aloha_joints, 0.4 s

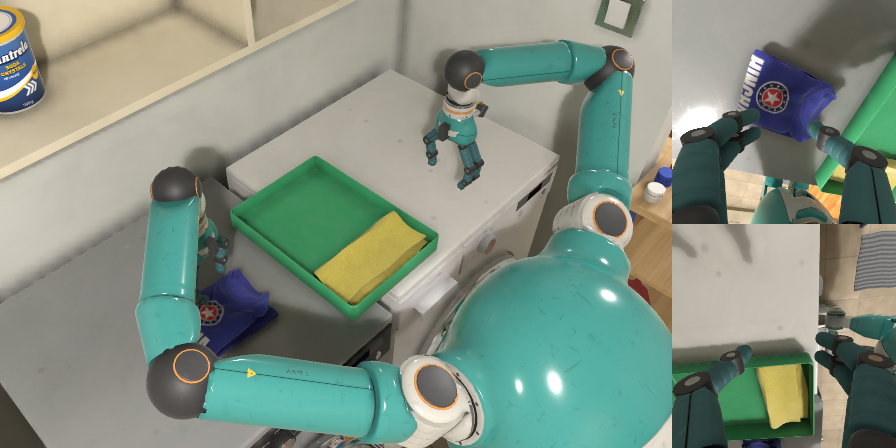R joints 149 90 -90 122 120 -96 -115, 402 -236 138, 0 0 -100, -100 4 0, 70, tips 0 -44 146, 12 43 147, -12 43 147. L joints 137 83 -88 93 -66 94 -31, 533 280 121, 1 -8 -100, 31 -95 8, 52, tips 0 35 145, 12 -34 146, -12 -34 146. Torso joints 335. Base. Camera -133 617 1003, 49 -49 -72, -71 -71 -1
[2.391, 1.448, -1.543, 1.631, -1.161, 1.644, -0.546, 0.41, 0.000, 0.035, 0.145, 0.012, -0.034, 0.146, -0.012, -0.034, 0.146, 2.604, 1.573, -1.570, 2.124, 2.102, -1.675, -2.001, 0.55, 0.000, -0.044, 0.146, 0.012, 0.043, 0.147, -0.012, 0.043, 0.147, 0.335, 0.000, 0.000, 0.000]

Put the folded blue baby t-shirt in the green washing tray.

[2.332, 1.509, -1.524, 1.620, -1.180, 1.632, -0.834, 0.41, 0.000, 0.035, 0.146, 0.012, -0.034, 0.146, -0.012, -0.034, 0.146, 2.604, 1.584, -1.567, 2.130, 2.104, -1.681, -2.004, 0.56, 0.000, -0.044, 0.146, 0.012, 0.043, 0.147, -0.012, 0.042, 0.147, 0.335, 0.000, 0.000, 0.000]
